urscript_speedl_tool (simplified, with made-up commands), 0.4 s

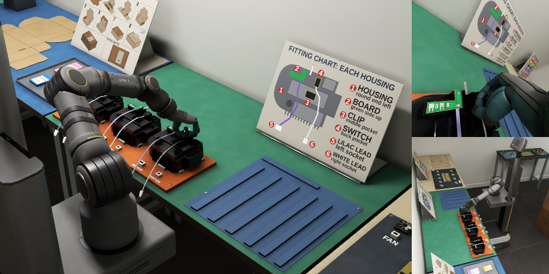R -63 1007 1534, 5 100 1, 100 -5 -2, 0, tips 14 33 89, 16 43 91, 6 37 57. Base. Camera 1079, -1 55 84, 100 1 0

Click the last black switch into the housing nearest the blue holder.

speedl(in_tool([-0.002, -0.001, 0.007, 0.00, 0.00, 0.00]), a=5)
rq_move(254)
set_thumb([0.002, 0.009, -0.002])
set_index([0.002, -0.009, -0.003])
set_middle([0.000, 0.001, -0.006])
set_base([0.000, 0.000, 0.000])
